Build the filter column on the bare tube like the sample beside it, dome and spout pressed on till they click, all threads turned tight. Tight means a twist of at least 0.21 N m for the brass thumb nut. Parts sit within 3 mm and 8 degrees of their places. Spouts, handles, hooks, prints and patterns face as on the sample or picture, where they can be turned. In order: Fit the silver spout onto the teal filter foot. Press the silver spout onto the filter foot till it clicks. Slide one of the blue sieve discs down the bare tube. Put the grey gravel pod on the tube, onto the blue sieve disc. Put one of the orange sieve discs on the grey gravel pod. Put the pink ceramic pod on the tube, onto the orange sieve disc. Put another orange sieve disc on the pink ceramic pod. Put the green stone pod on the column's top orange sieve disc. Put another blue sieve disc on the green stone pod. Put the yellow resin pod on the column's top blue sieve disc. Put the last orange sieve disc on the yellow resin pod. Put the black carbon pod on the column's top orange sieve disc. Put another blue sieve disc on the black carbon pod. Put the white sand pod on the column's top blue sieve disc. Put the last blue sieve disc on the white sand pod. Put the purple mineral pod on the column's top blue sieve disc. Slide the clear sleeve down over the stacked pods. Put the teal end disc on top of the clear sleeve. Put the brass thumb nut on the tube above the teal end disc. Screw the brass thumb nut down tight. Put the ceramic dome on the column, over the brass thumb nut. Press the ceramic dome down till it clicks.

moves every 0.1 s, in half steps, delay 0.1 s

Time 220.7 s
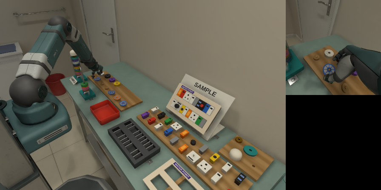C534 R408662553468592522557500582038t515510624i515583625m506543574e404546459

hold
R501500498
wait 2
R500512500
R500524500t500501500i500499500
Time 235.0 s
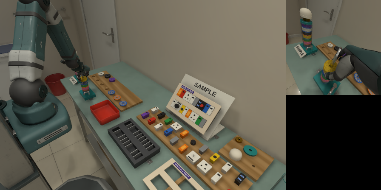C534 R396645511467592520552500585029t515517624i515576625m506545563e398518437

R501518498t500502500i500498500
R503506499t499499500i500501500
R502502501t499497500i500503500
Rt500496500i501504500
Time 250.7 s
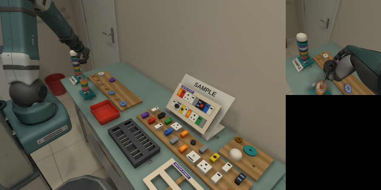C534 R399613515468592521554500584028t515517624i515576626m506545563e397504415

R489506485
hold
hold
hold
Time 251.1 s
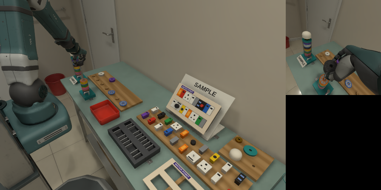C534 R396613511467592521553500585028t515517624i515576626m507545563e396503412

R500508500
R500518500
R500532500
R500544500
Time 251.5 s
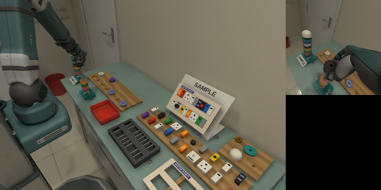C534 R396616511467592521553500585028t515517624i515576626m506545563e396504413

R501554498
R500562500
R500578500
R500590500
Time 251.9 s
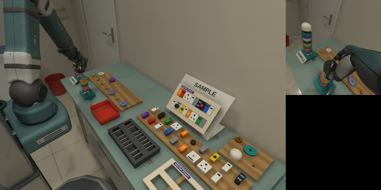C534 R396628511467592520553500585028t515517624i515576626m506545563e397508422

R501578498
R500552500t500506499i500493499
R501524498t500502500i500498500
Rt500499500i500501500
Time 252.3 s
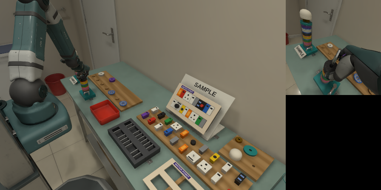C534 R396642511467592520553500585028t515517624i514576626m506545563e398515434

Rt500497500i500503500
R502500501t500495500i500504500
hold
Rt500498500i500503500m500499504
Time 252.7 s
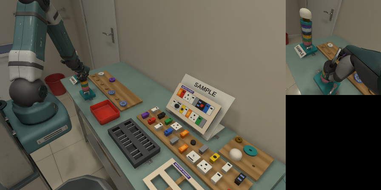C534 R396642511467592520553500585034t515513624i514579626m506545563e398516435

Ri501502500m500499506
Rm500500506
Rm500500506
Rm500500505
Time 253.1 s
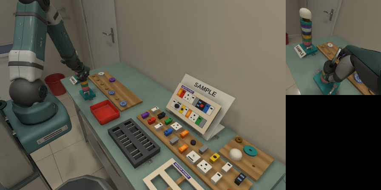C534 R396642511467592520553500585036t515512624i515582626m506544569e398516435

Rm500500504
hold
R500498500t500499500i499501499
R500490500
R503484497500500500500i500501500
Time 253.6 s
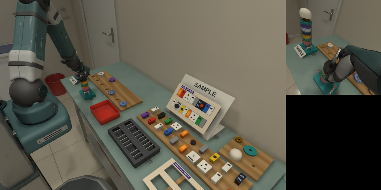C534 R396642511467592520553500585036t515511624i515582625m506544574e398516434

R517488489500504500500
R537498482500508500500
R563516474500514500500t500499500
R583532471500520500500
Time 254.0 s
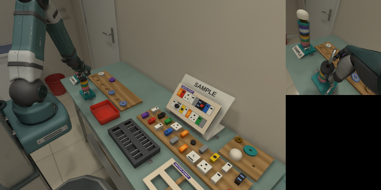C534 R399640509467592522555500583037t515511624i515583625m506544574e399514433

R594542477500522500500
R595548484500522500500
R596552493500522500500
R599552499500520500500
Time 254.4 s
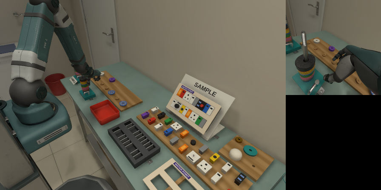C534 R417648504471592526567500574038t515510624i515583625m506544574e408519437

R599550503501520498500
R595544503501518498500
R573536499500514500500
R548526497500510500500
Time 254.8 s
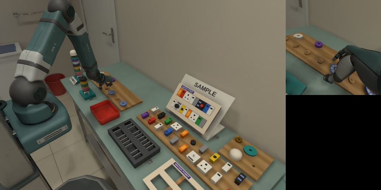C534 R438659505475592530577500563038t515510624i515583625m506544574e421529443

R525514496
hold
hold
hold
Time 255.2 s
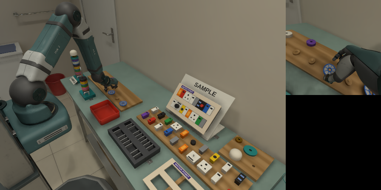C534 R442662505476592531579500561038t515510624i515583625m506544574e423531444

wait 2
R501512498
R501526498t500501500
R502530501t500505500i500496500
R501524503t500503500i500497500
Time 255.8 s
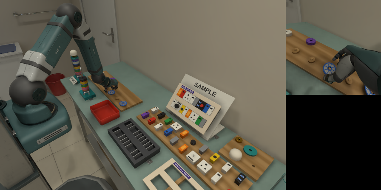C534 R443665504476592531579500561038t515511624i515583625m506544574e424534446

R500512500t500504500i500496500
Rt500500501i499500500
Rt500499500i500501500
Rt500504500i500495500
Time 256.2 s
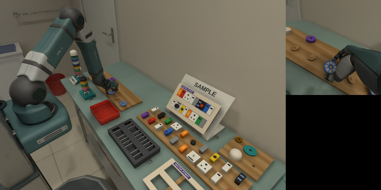C534 R443668504476592531579500561032t515514624i515579625m506544574e424536447

hold
Rt500505500
Rt500502500
Rt501506499i501494499m500500498
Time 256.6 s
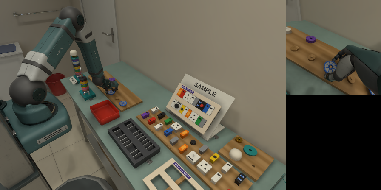C534 R443668504476592531579500561030t515515625i515577626m506544574e424536447

Rm500500497
Rt500508499i501492499m500500497
Rm500500497
Rm500500497
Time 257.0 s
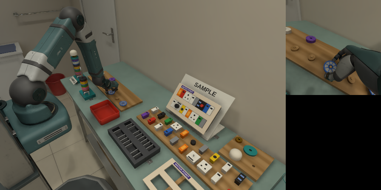C534 R443668504476592531579500561029t515516624i515576625m507544570e424536447

Ri500493499m500500497
hold
R500496500m500500497
R500486500
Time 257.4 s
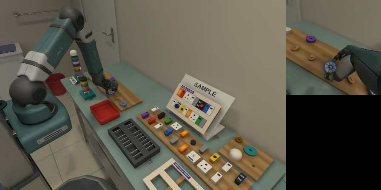C534 R443667504476592531579500561029t515516624i515576625m507544567e424535447

R493466502500498500500
R480442503500496500500
R462422505500492500500
R445412505500488500500
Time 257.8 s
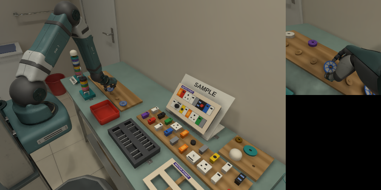C534 R440659505476592531578500562029t515516624i515576625m507544565e422530444

R433408507500486500500
R430406510500484500500
R432406511500484500500
R432406511499484502500
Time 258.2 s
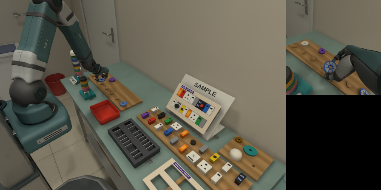C534 R427640506473592528571499570029t515516624i515576625m507544565e411516432

R430406510499484502500
R428408509499484502500
R421420511499482502500
R410438513500480500500
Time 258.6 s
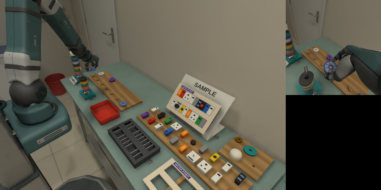C534 R413621508470592525563500577029t515516624i515576625m507544565e402506418

R412466512500480500500
R428492509499484502500
R453506506499490502500
R477508504
